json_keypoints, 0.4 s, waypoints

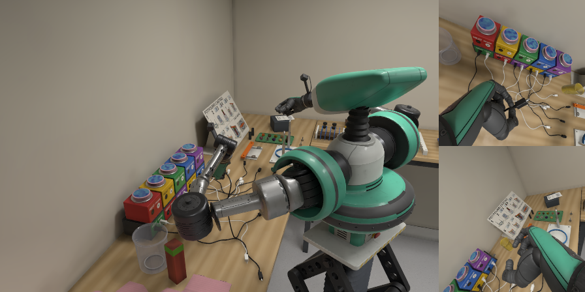R 552 -243 361, 51 72 -47, 76 -63 -16, 16, tips 17 25 107, 17 69 108, 7 44 74, -10 40 66, -21 39 60. L 463 133 248, 30 -76 -57, -46 -64 61, 0, tips 17 -38 106, 19 -53 108, 7 -44 67, -10 -41 60, -22 -40 54. Base. Camera -451 842 895, 72 -54 -43, -62 -79 -4
{"right": {"points": [491.0, -329.4, 417.6, 538.1, -231.1, 364.1, 565.3, -254.0, 358.2], "thumb": [17.4, 25.3, 106.6], "index": [17.2, 68.5, 107.8], "middle": [6.6, 44.0, 74.3], "ring": [-9.9, 40.2, 66.1], "little": [-21.4, 39.3, 59.9]}, "left": {"points": [427.4, 224.2, 316.5, 458.6, 126.2, 253.8, 467.8, 139.0, 241.6], "thumb": [17.4, -37.8, 106.3], "index": [19.2, -53.3, 108.3], "middle": [6.8, -43.8, 66.9], "ring": [-9.9, -41.5, 59.5], "little": [-21.6, -40.1, 54.2]}, "base": [0.0, 0.0, 0.000]}

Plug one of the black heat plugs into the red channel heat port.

{"right": {"points": [491.1, -329.4, 417.6, 538.1, -231.2, 364.1, 565.3, -254.0, 358.2], "thumb": [17.4, 25.1, 106.6], "middle": [6.6, 44.0, 74.4], "ring": [-9.9, 40.2, 66.2], "little": [-21.2, 39.3, 60.0]}, "left": {"points": [427.9, 226.5, 314.7, 460.3, 129.7, 250.8, 469.4, 142.8, 238.7], "thumb": [18.5, -41.9, 104.6], "index": [19.9, -49.1, 106.0], "middle": [6.8, -43.7, 66.8], "ring": [-9.9, -41.6, 59.2], "little": [-21.5, -40.7, 54.7]}}
